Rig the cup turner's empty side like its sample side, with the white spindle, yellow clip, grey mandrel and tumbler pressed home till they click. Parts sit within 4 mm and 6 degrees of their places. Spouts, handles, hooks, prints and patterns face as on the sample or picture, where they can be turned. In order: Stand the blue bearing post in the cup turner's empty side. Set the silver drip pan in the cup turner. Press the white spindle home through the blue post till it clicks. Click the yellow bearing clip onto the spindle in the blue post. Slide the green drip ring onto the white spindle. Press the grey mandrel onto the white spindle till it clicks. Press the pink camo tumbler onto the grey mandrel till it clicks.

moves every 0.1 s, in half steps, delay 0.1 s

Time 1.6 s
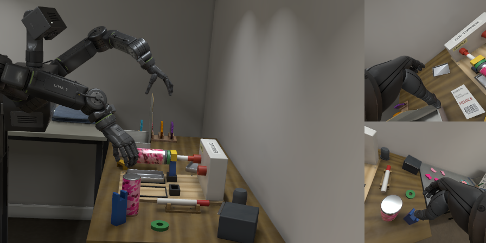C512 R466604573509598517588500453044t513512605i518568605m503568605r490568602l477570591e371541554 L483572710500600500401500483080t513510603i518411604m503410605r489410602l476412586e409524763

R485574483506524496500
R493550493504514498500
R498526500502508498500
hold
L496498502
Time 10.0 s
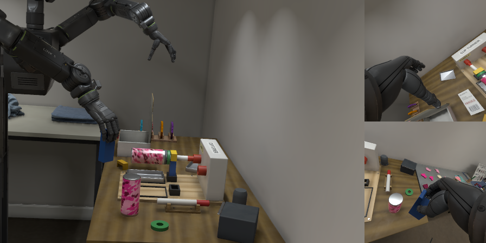C512 R453587575512597522584502446019t513523604i517555605m504554605r489553602l477551591e366507554 L483536710500600500401500483080t513510603i518411604m503410605r489410602l476412586e409489764

B511506500
B524512500
B536518500
B544522500
Rt499522492 B549525500
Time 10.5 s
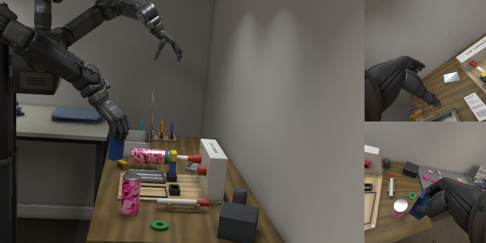C512 R462587582512597522584502446019t513523604i517555605m504554605r489553602l477551591e375507560 L492535717501600501401501483080t513510603i518411604m503410605r489410602l476412586e417489770

B549525500
B544522500
B536518500
B525512500
B512506500
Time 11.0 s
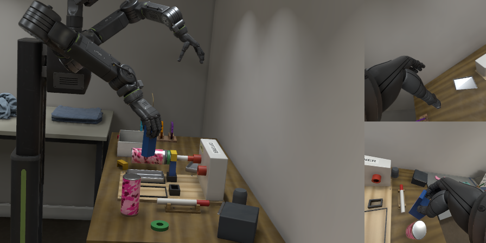C512 R485587599511597522584502446019t513523604i517555605m504554605r489554602l477551591e396507576 L515537734500600500401500483080t513510603i518411604m503410605r489410602l476412586e438489786

hold
R492498495
hold
hold
hold
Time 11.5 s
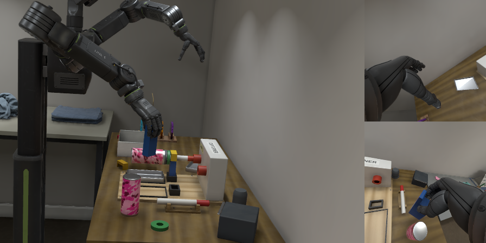C512 R484587598512597522584502446019t513523604i517555605m504554605r489554602l477551591e398507578 L514536733500600501401501483080t513510603i518411604m503410605r489410602l476412586e441489788

hold
hold
hold
hold
hold
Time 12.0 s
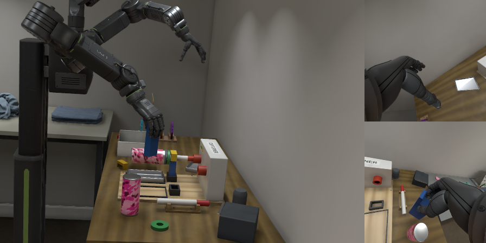C512 R485587599512597522584502446019t513523604i517555605m504554605r489554602l477551591e399507578 L515536734500600500401500483080t513510603i518411604m503410605r489410602l476412586e441489788

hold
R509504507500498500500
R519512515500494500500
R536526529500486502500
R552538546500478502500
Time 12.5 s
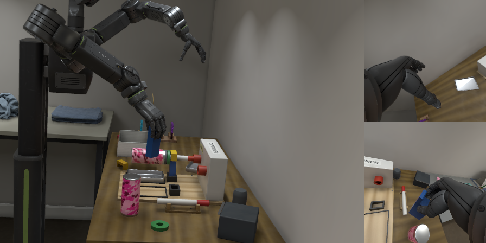C512 R488589600511597522585503448019t513523604i517555605m504554605r489554602l477551591e401508577 L515536734500600500401500483080t513510603i518411604m503410605r489410602l476412586e441489788

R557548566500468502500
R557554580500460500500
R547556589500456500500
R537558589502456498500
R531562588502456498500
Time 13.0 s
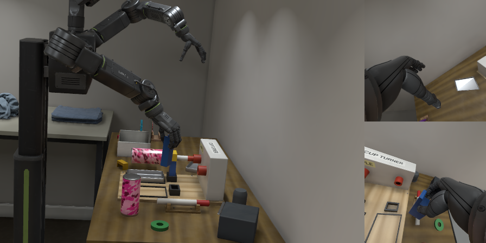C512 R500601616503597525596504473019t512523604i517555605m504554605r489554602l477551591e417523574 L515536734500600501401500483080t513510603i518411604m503410605r489410602l476412586e441489788

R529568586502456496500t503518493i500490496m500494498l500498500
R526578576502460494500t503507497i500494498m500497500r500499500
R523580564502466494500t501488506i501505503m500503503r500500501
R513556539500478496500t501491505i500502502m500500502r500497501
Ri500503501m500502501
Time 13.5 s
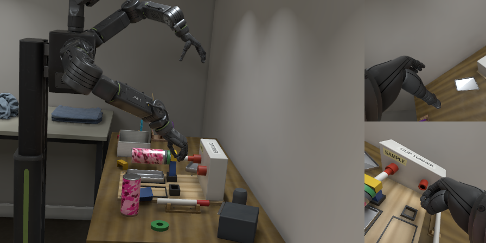C512 R506616632498597526600502501000t512538601i517547604m504547604r489551602l477549591e430542575 L515536734500600500401500483080t513510603i518411604m503410605r489410602l476412586e441489788

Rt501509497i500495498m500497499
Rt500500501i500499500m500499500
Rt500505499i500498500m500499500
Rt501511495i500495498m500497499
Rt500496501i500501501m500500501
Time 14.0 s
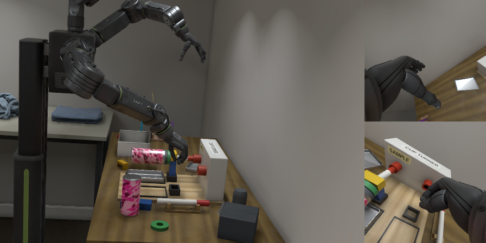C512 R506619634497597525600501505000t513536603i517546604m504547605r489548602l477549591e431545576 L515536734500600500401500483080t513510603i518411604m503410605r489410602l476412586e441489788

hold
R494500502498496500500i500501501
R490500503498492498500
R482502501494484498500
R476506502492474497500
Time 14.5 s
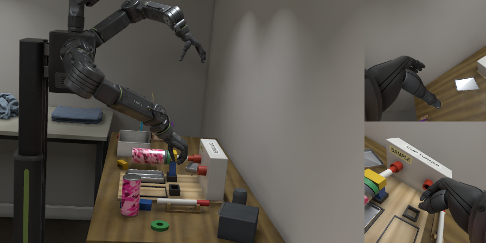C512 R506619634497597525600501507004t513531604i518548605m504547606r489548602l477549591e431545576 L515536734500600500401500483080t513510603i518411604m503410605r489410602l476412586e441489788

R472508502488466497500
R470508502486460495500
R470508502485458493500
R470508504487456493500
R472506504487456493500
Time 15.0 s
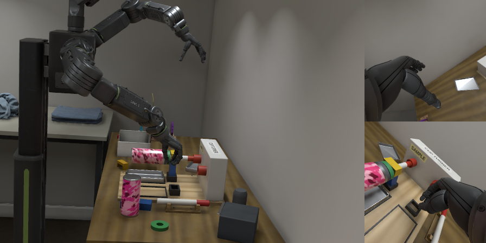C512 R500621633495599514593499536004t513531604i518548605m504547606r489548602l477549591e430543576 L515536734500600500401500483080t513510603i518411604m503410605r489410602l476412586e441489788

R474506502487456491500
R474506502487456491500
R474506502489456489500
R474506502489456489500
R474506502491456489500
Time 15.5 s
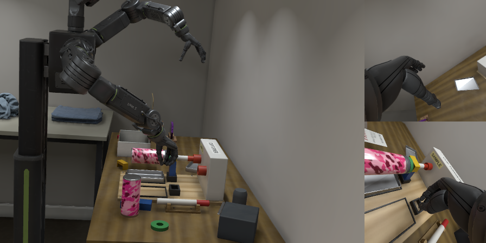C512 R495623633500600504576498565004t513531604i518548605m504547606r489548602l477549591e429542575 L515536734500600500401500483080t513510603i518411604m503410605r489410602l476412586e441489788

R476506502491456487500
R476506502491456487500
R474506502491456485500
R474506502493456485500
R474506502495456484500
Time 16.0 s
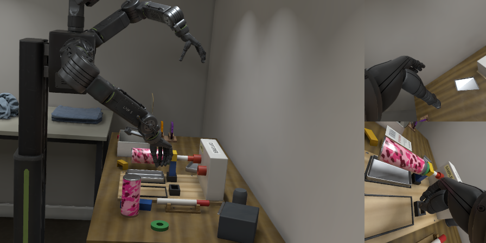C512 R490625633509600499553497585004t513531604i518548605m504547606r489548602l477549591e428540575 L515536734500600500401500483080t513510603i518411604m503410605r489410602l476412586e441489788

R476506502495456484500
R476506502495456482500
R474506500495456482500
R474508500496458480500
R472508500496458480500
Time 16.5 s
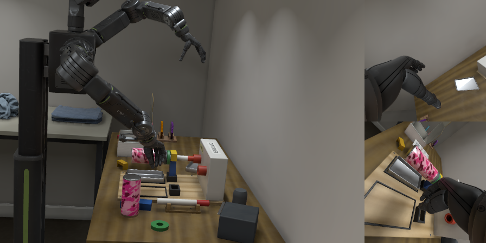C512 R485626633523597500518496598004t513531604i518548605m504547606r489548602l477549591e427539574 L515536734500600500401500483080t513510603i518411604m503410605r489410602l476412586e441489788

R472508498498458478500
R472508498498458478500
R472508498498458478500
R470510498500458478500
R468510499500460478500
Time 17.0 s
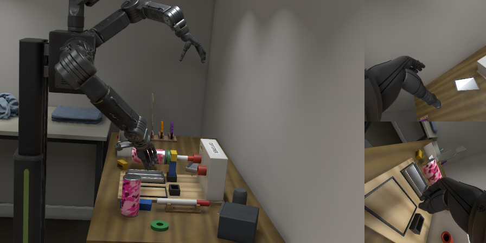C512 R480628633537592509485497599004t513531604i518548605m504547606r489548602l477549591e425538574 L515536734500600500401500483080t513510603i518411604m503410605r489410602l476412586e441489788

R468510499500464480500
R472508498501470482500
R478506498501478488500
hold
hold
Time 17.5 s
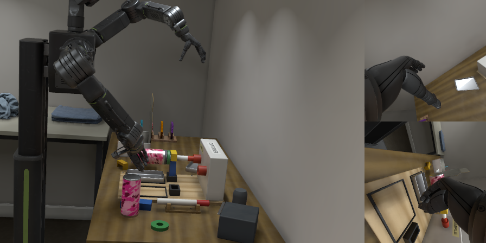C512 R474630633546587519462499593004t513531604i518548605m504547606r489548602l477549591e424537574 L515536734500600500401500483080t513510603i518411604m503410605r489410602l476412586e441489788

R496500502500498498500
hold
hold
hold
hold
B502500494
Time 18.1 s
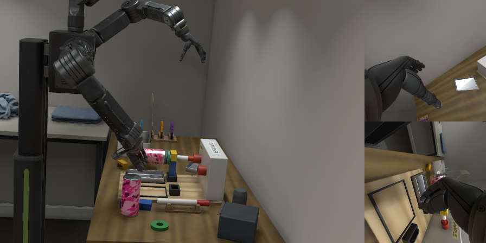C512 R474631633546586520461499592004t513531604i518548605m504547606r489548602l477549591e424537574 L515536734500600500401500483080t513510603i518411604m503410605r489410602l476412586e441489788

B505501482
B510501466
B514501451
B518502440
B520502433
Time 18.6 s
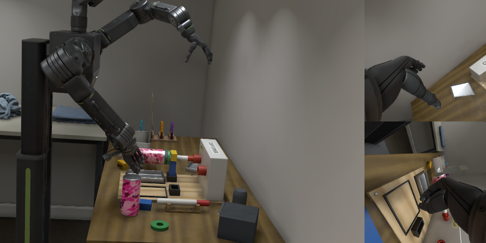C512 R470630624548586515472500596004t513531604i518548605m504547606r489548602l477549591e417537571 L523536720500600500400500495080t513510603i518411604m503410605r489410602l476412586e453489783

B521502430
B520501431
B518501437
B515501447
B512501460
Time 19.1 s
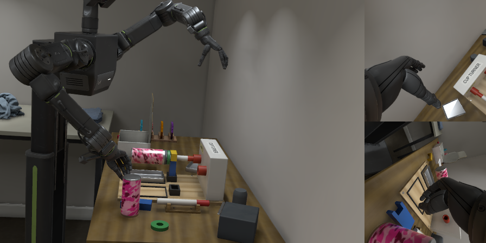C512 R460631606551586502496499600004t513531604i518548605m504547606r489548602l477549591e394537569 L535536686500600501402500519080t513510603i518411604m503410605r489410602l476412586e482489764

B507501475
hold
hold
hold
hold
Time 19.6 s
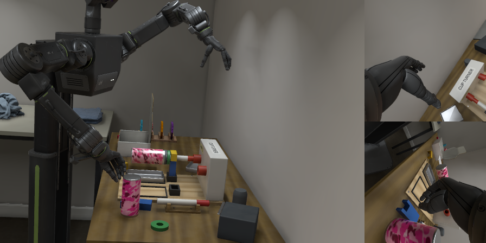C512 R456630603551586499502499600004t513531604i518548605m504547606r489548602l477549591e387537569 L536536678500600500403500525080t513510603i518411604m503410605r489410602l476412586e490489757

hold
hold
hold
hold
hold
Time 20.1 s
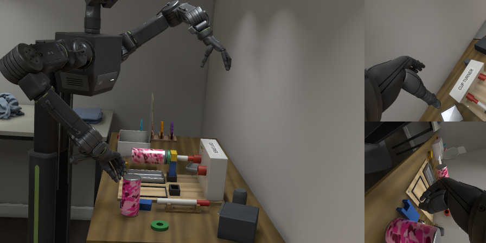C512 R456631602551586499502499600004t513531604i518548605m504547606r489548602l477549591e387537569 L536536678500600500403500525080t513510603i518411604m503410605r489410602l476412586e490489757

hold
hold
R496506502i500501500m500501500r500501500l500501500
R494516502t500494500i500506500m500507500r500506500l500507500
R494528502t500488500i500512500m500512500r500511500l499512500
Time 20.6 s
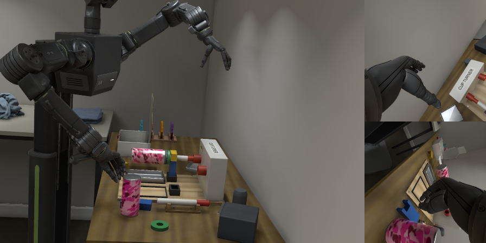C512 R456631603551586499502499600005t513531605i518548605m504548606r489549602l477550591e387537569 L536536678500600500403500525080t513510603i518411604m503410605r489410602l476412586e490489757

R496536502t500484500i500516500m500516500r500515500l500513501
R500532502t500483500i500516500m500516500r500516500l499515500
R502522502l501511500
hold
Rr500502500
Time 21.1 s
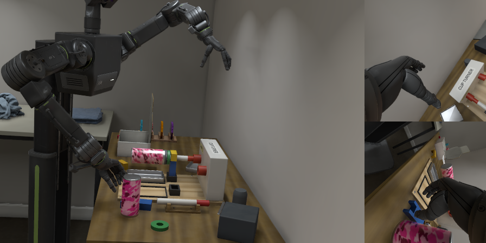C512 R456638603551586499502499600046t513510605i518569605m504569606r489569602l476571592e389542569 L536536678500600500403500525080t513510603i518411604m503410605r489410602l476412586e491489757

hold
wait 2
R502504502
R506512504
R512524503
R518534503500502500500
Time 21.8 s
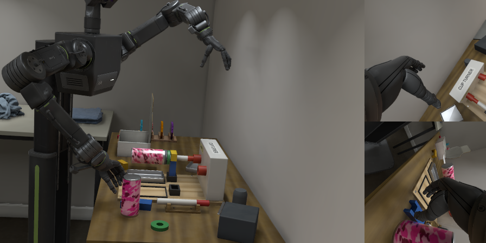C512 R457639603551586499502499600048t513509605i518569605m504569606r489570602l477572592e390543569 L536536678500600500403500525080t513510603i518411604m503410605r489410602l476412586e490489757

R522540502
R522540502
R520536502500500500500
R518532503e513538507
R512522503e507532507
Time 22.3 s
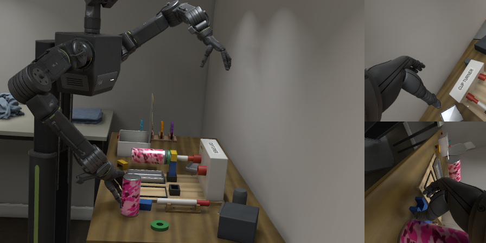C512 R462647603551586499503499600048t513509605i518569605m504569606r489570602l477572592e394552570 L536536678500600500403500525080t513510603i518411604m503410605r489410602l476412586e490489757

R506514502e502524506
R502506502
R500502502
hold
hold
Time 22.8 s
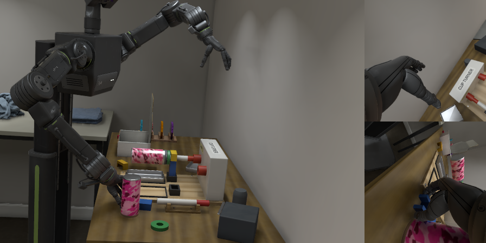C512 R464651603551586499503499600048t513509605i518569605m504569606r489570602l477572592e395557571 L536536678500600500403500525080t513510603i518411604m503410605r489410602l476412586e490489757

Rt500506500i500494500m500494500r500494500l500495500
Rt500512500i500489500m500488500r500489500l500490500
Rt500512500i500488500m500487500r500488500l500489500
Rt500502500i500494500m500497500r500494500l500494500
Rt501516496i500495498m500498498r500498499
Rt503532490i499489496m500495497r500497499
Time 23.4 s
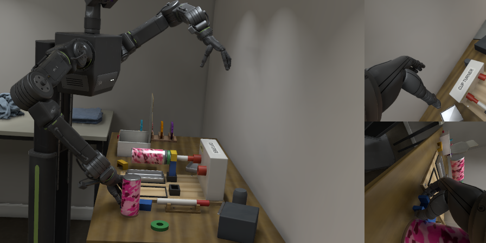C512 R464651603551586499503499600037t512512605i518561606m504561606r489560603l477560592e395557571 L536536678500600500403500525080t513510603i518411604m503410605r489410602l476412586e490489757

Rt504540484i499483494m500491496r501495499
Rt503537486i499480494r501495499
Rt502536486i500477494m500486496r501494498l500497500
hold
hold
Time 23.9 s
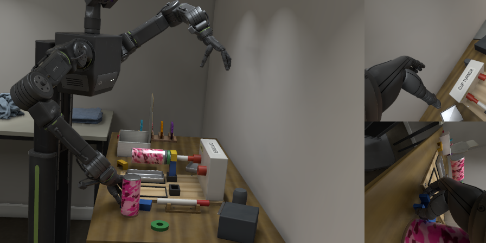C512 R464651603551586499503499600034t514516604i518563605m503563605r489561602l477559592e395557571 L536536678500600500403500525080t513510603i518411604m503410605r489410602l476412586e490489757

hold
Rt502537485m501487496r501496499
hold
R498496502
R498488502
R498472504
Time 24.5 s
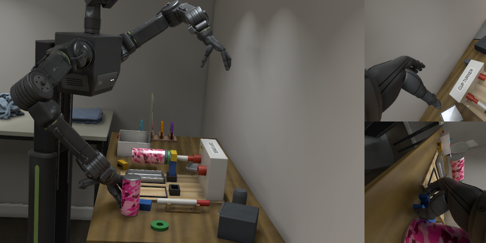C512 R464651603551586499503499600034t514516604i519562606m504563606r490561602l477557592e395557571 L536536678500600500403500525080t513510603i518411604m503410605r489410602l476412586e490489757

R498450506
R500434524
R502426552
R508430576500504502500
R519440583502510506500
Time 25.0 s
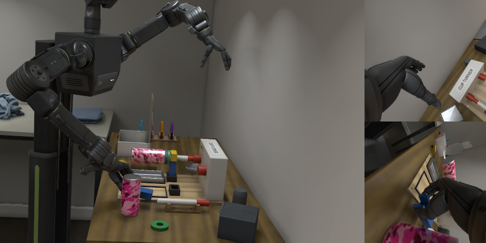C512 R464639608550587499503499600034t513516604i519562606m504563606r490560602l477557592e393549570 L536536678500600500403500525080t513510603i518411604m503410605r489410602l476412586e490489757

R528454572505520508500
R528468554507532511500
R525478536509540513500
R522484526509542513500
R522486522509542513500
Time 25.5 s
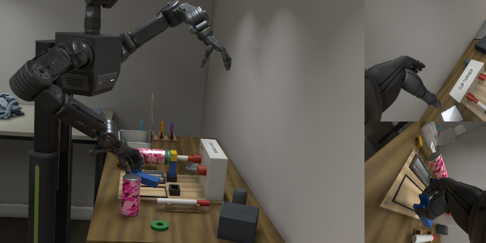C512 R469631620543590493520497598034t513516604i519562606m504563606r490560602l477557592e395549569 L536536678500600500403500525080t513510603i518411604m503410605r489410602l476412586e490489757

R522486520511544513500
R521488516511546513500
R521488514513544511500
R521490512513544509500
R519490511513544509500
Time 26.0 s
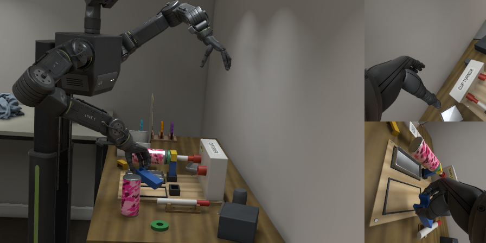C512 R473629623530595489552494585034t513516604i519562606m504563606r490560602l477557592e396553570 L536536678500600500403500525080t513510603i518411604m503410605r489410602l476412586e490489757

R519490511513544507500
R519488509513544507500
R519490509514544505500
R519490507514544505500
R519490507516544503500i498478493m500486495r500498500
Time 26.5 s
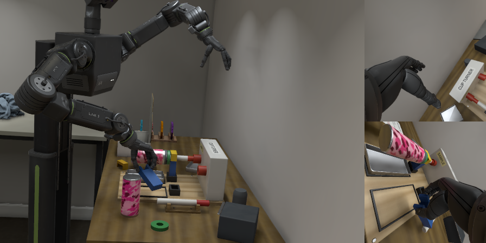C512 R478627625519598491580490560034t513516604i519562606m504563606r490560602l477557592e397559571 L536536678500600500403500525080t513510603i518411604m503410605r489410602l476412586e490489757

R518490505516544503500
R516492505516544501500
R516492505516544501500
R516492505518542499500
R516492505518542499500
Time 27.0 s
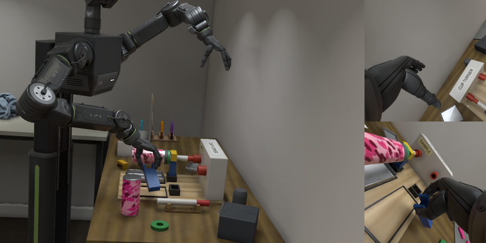C512 R482625626515599498595486528034t513516604i518563605m504563606r489560602l477557592e397565574 L536536678500600500403500525080t513510603i518411604m503410605r489410602l476412586e490489757

R516492503518542497500
R516492503518542495500
R514492503518542495500e500534520
R514492505517542493500
R514490503519542492500
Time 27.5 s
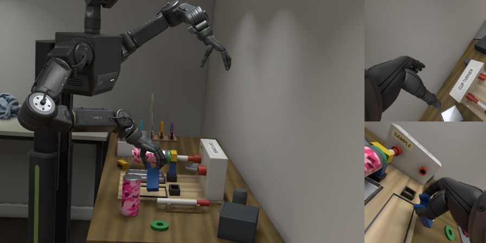C512 R486624626519598507598482493034t513516604i518563605m504563606r489560602l477557592e396573578 L536536678500600500403500525080t513510603i518411604m503410605r489410602l476412586e490489757

R516492503519540490500
R514492503519540490500
R514494503519540488500
R514492503519540488500
R514494503521538486500
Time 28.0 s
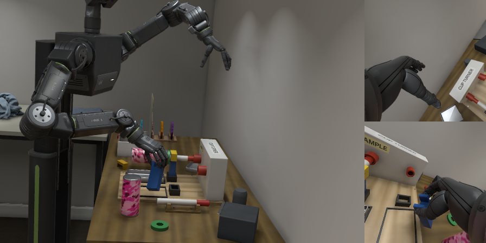C512 R490623627528595514591479463034t513516604i517563605m504563606r489560602l477557592e395582584 L536536678500600500403500525080t513510603i518411604m503410605r489410602l476412586e490489757

R514492503521538484500
R514494505521538484500e498546544
R514494505521538484500e500546548
R516494505521538482500e500544552
R516494505520538480500
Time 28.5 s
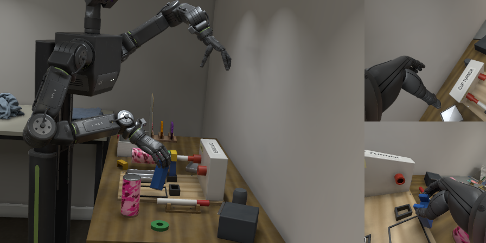C512 R495621627544587519571479432034t513516604i517563605m504563606r489560602l477557592e394592594 L536536678500600500403500525080t513510603i518411604m503410605r489410602l476412586e490489757

R514494505520536480500
R517492507520536478500
R517494507520534478500
R517494509520534476500
R517494511520534476500e507534566
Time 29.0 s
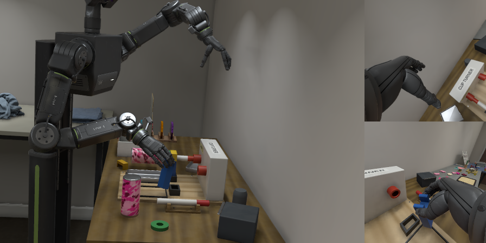C512 R499620628563576518546483413034t513516604i517563605m504563606r489560602l477557592e393602607 L536536678500600500403500525080t513510603i518411604m503410605r489410602l476412586e490489757

R517494513520534474500e511530567
R519494517520532474500
R518498521518530474500
R514500525518528474500
R510504523514524477500
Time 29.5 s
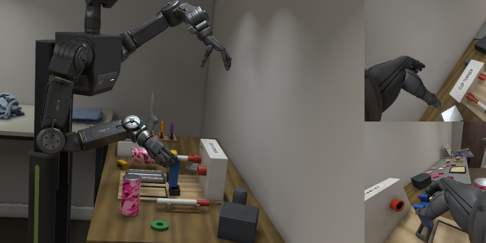C512 R504618631580560511520491402034t513516604i517563605m504563606r489560602l477557592e395608623 L536536678500600500403500525080t513510603i518411604m503410605r489410602l476412586e490489757

R505506518511516483500
R501506510507510489500
hold
hold
hold
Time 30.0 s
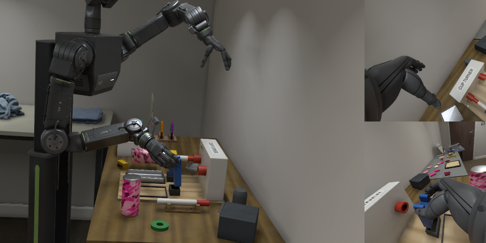C512 R506619634586551506509496400034t513516604i517563605m504563606r489560602l477557592e395611632 L536536678500600500403500525080t513510603i518411604m503410605r489410602l476412586e490489757

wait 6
R498498498
Rt502537485m500485494
hold
hold
R498500500500500502500
R498500500500502504500
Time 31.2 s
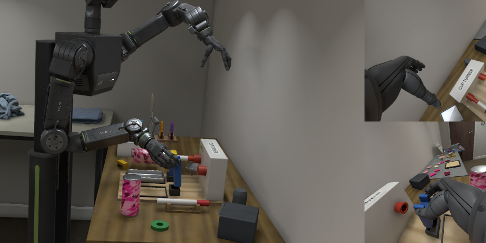C512 R506619634586551506509496400034t512516604i517562605m504563606r489560602l477557592e395611632 L536536678500600500403500525080t513510603i518411604m503410605r489410602l476412586e490489757

R498502500501502510500
R498502500501502512500
R498502502501502512500
R498500502501502508500
hold
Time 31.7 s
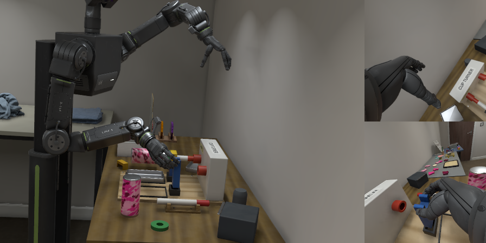C512 R506620634582556505508498400034t512516604i517562605m504563606r489560602l477557592e397611633 L536536678500600500403500525080t513510603i518411604m503410605r489410602l476412586e490489757

R498498500500500502500
hold
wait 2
R498500500
R498500500502502500500
R498504500
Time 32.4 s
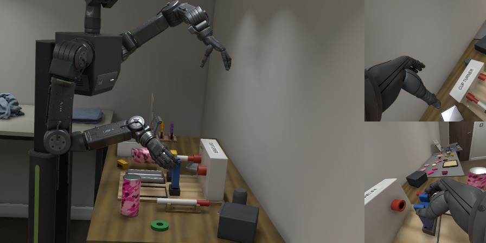C512 R506620634581558505508498400034t512516604i517562605m504563606r489560602l477557592e397611633 L536536678500600500403500525080t513510603i518411604m503410605r489410602l476412586e490489757

R498506502502502500500
R498510502
R498510500
R496512500
R496512500e502500494
